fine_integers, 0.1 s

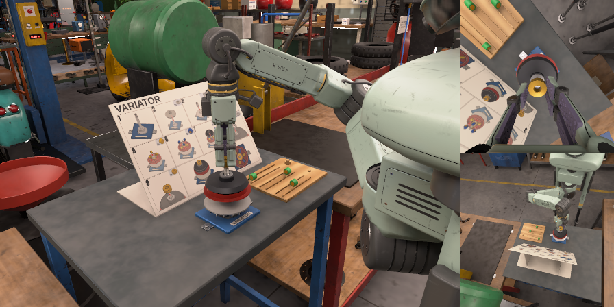R 620 68 166, 0 0 -100, -83 56 0, 32. Camera 11 487 500, 74 -53 -41, -59 -81 -3
62009,6827,16603,-14703,27759,-20,3199

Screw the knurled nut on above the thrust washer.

62025,6731,16146,-14692,27766,-48,2119
